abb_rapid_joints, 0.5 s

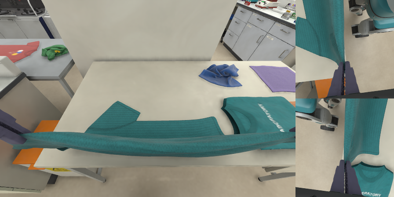R joints 148 84 -109 133 -58 112 -36, 255 -333 1095, 0 0 -100, 100 2 0, 4. L joints 150 70 -110 137 -49 101 -22, 245 263 1104, 0 0 -100, -100 -2 0, 4. Torso joints 362. Base. Head 0 49. Camera 148 0 1328, 66 0 -75, 0 -100 0
T_ROB_R: MoveAbsJ [147.9,83.7,-109.4,133.3,-58.0,112.5,-36.0], vmax, fine, tool0;
T_ROB_R: g_MoveTo 3.6;
T_ROB_L: MoveAbsJ [150.4,69.9,-110.0,136.5,-49.4,101.2,-21.8], vmax, fine, tool0;
T_ROB_L: g_MoveTo 4.0;
Set_torso [362.0];
Set_base [0.0,0.0,0.0];
Set_head [0.0,48.7];

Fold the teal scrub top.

T_ROB_R: MoveAbsJ [145.4,85.0,-108.9,134.7,-60.0,111.7,-36.3], vmax, fine, tool0;
T_ROB_R: g_MoveTo 0.7;
T_ROB_L: MoveAbsJ [149.4,70.9,-110.9,138.2,-51.3,100.1,-21.6], vmax, fine, tool0;
T_ROB_L: g_MoveTo 1.0;
Set_torso [407.2];
